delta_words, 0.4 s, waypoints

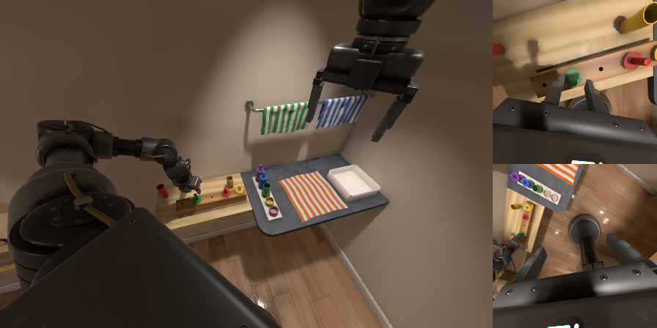R 183 161 281, 0 100 0, 82 0 -57, 110. L -250 641 486, 6 97 23, 98 -1 -22, 38. Base. Head 35 44. Camera 780, 0 69 72, 100 0 0

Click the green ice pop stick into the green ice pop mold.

R right 1 down 1 away 1 L down 15 tipaway 0 B500500500
